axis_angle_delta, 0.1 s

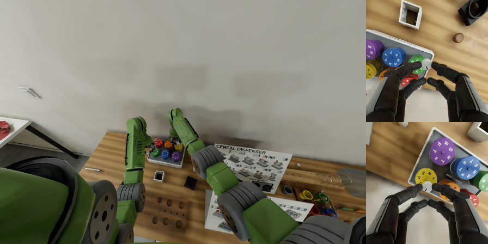R 550 127 141, 0 0 -100, -47 88 0, 17, tips 18 -16 147, 18 17 147, -18 8 143, -18 -6 143. L 441 300 161, 0 0 -100, -28 96 0, 17, tips 18 15 146, 18 -18 146, -18 -8 143, -18 8 143. Base. Camera 110 14 886, 63 10 -77, 16 -99 0

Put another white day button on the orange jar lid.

right position: 0.0 0.0 0.0; gripper: 0.2; thumb: 0.0 0.7 -0.2; index: 0.0 -1.0 -0.3; middle: 0.0 -0.1 0.0; ring: 0.0 0.0 0.0
left position: 1.7 -2.5 0.6; rotation: -0.12 -0.01 -0.99 4.5; gripper: 0.2; thumb: 0.0 -0.6 -0.2; index: -0.1 1.1 -0.4; middle: 0.0 0.0 0.0; ring: 0.0 0.0 0.0
base: 0.0 0.0 0.0
